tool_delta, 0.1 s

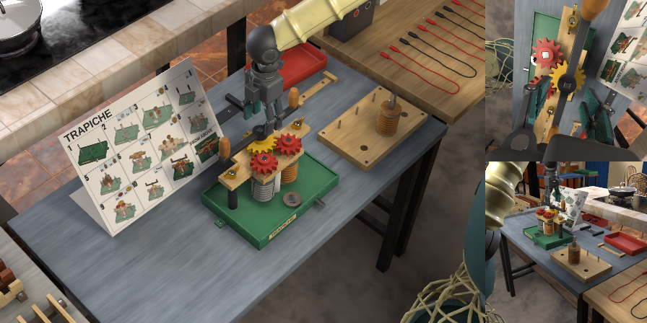R 50 1176 1170, 0 100 0, -68 0 73, 64. Base. Camera 1407, 0 75 66, 100 0 0

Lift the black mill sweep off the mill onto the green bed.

R505501510500500498500 B500500500
